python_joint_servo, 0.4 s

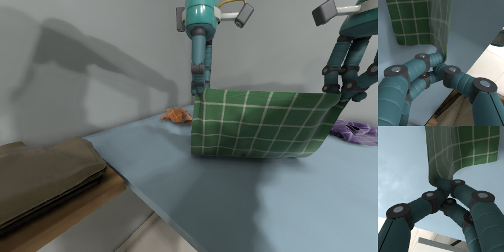R joints 123 76 -94 113 107 -80 60, 460 -213 144, 1 0 -100, 100 -1 1, 0, tips 0 1 142, 12 2 147, -12 -9 142. L joints 118 49 -79 102 -77 87 -102, 462 41 147, 0 -1 -100, -100 0 0, 0, tips 0 -2 141, 12 -4 146, -12 -2 144. Torso joints 424. Base. Head 10 22. Camera 193 16 174, 91 16 -38, 17 -98 0
right.servo_j([2.145, 1.329, -1.635, 1.971, 1.859, -1.397, 1.055])
right.gripper.move(0.000)
right.move_thumb(0.000, 0.001, 0.142)
right.move_index(0.012, 0.002, 0.147)
right.move_middle(-0.012, -0.009, 0.142)
left.servo_j([2.058, 0.849, -1.382, 1.772, -1.344, 1.512, -1.782])
left.gripper.move(0.000)
left.move_thumb(0.000, -0.002, 0.141)
left.move_index(0.012, -0.004, 0.146)
left.move_middle(-0.012, -0.002, 0.144)
torso.move(0.424)
base.move(0.000, 0.000, 0.000)
head.move(0.174, 0.384)

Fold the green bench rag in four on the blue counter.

right.servo_j([2.099, 1.373, -1.651, 2.122, 1.794, -1.337, 1.150])
right.move_thumb(0.000, 0.022, 0.128)
right.move_index(0.012, -0.021, 0.133)
right.move_middle(-0.012, -0.021, 0.134)
left.servo_j([2.017, 0.863, -1.400, 1.919, -1.394, 1.460, -1.663])
left.move_thumb(0.000, -0.019, 0.129)
left.move_index(0.012, 0.015, 0.135)
left.move_middle(-0.012, 0.013, 0.136)
